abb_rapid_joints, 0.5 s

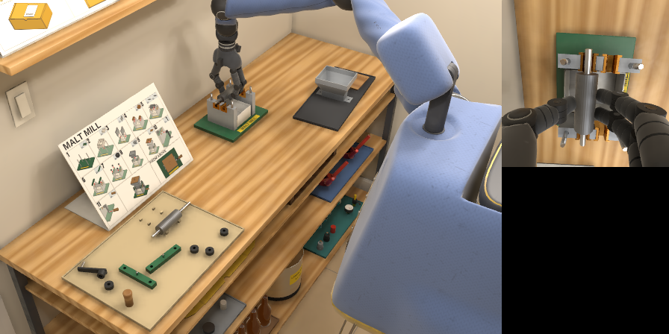R joints 110 41 -132 66 -69 24 -64, 922 -551 127, 1 -1 -100, -100 3 -1, 25, tips 0 -24 176, 15 23 178, -15 23 178. Torso joints 666. Base. Camera -146 1031 1297, 41 -67 -63, -85 -53 1
MoveAbsJ [110.4,41.2,-132.0,66.3,-69.2,24.2,-64.0], vmax, fine, tool0;
g_MoveTo 24.9;
Set_thumb [0.0,-24.0,175.7];
Set_index [15.2,23.4,177.7];
Set_middle [-15.2,23.4,177.6];
Set_torso [665.8];
Set_base [0.0,0.0,0.0];

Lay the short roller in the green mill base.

MoveAbsJ [109.2,41.3,-131.1,66.0,-69.0,23.4,-64.1], vmax, fine, tool0;
g_MoveTo 10.3;
Set_thumb [0.0,-0.2,165.0];
Set_index [15.2,5.4,170.7];
Set_middle [-15.2,4.4,170.6];
